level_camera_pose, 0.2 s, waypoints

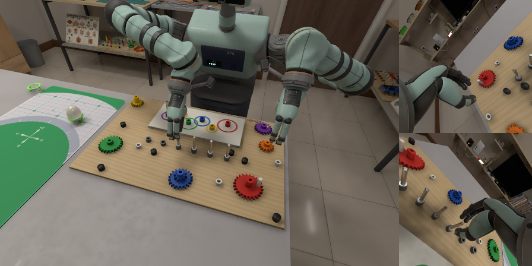R -49 409 449, -1 100 0, -30 0 -96, 22, tips 13 22 104, 20 56 105, 5 57 105. L 196 341 375, 0 100 0, 29 0 96, 22, tips 13 -22 104, 20 -57 105, 5 -56 105. Base. Camera 482, 2 67 74, 100 -3 0
R488602362499600500470500404022t500500500i500500500m500500500 L549585344500600500529500596022t500500500i500500500m500500500 B500500500

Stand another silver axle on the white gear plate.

R488607362500600500471500404022 B499500500
